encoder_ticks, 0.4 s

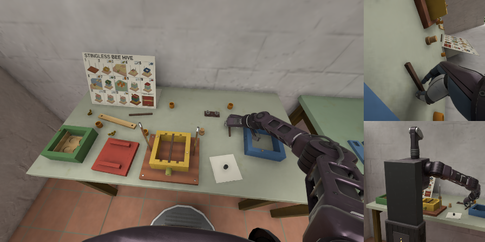R joints 58 40 -87 53 133 -33 -118, 595 -222 12, 48 -4 -87, 9 100 0, 11, tips 12 23 104, 13 56 105, 6 37 62, -8 34 55, -18 33 50. Torso joints 751. Base. Camera 125 4 644, 60 5 -80, 8 -100 0
2703,2504,1058,2647,3560,1668,700,11,12,23,104,13,56,105,6,37,62,-8,34,55,-18,33,50,751,0,0,2048

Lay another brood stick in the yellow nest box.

2703,2504,1058,2647,3559,1668,700,3,12,28,104,13,51,105,6,37,62,-8,34,55,-18,33,50,751,0,0,2048
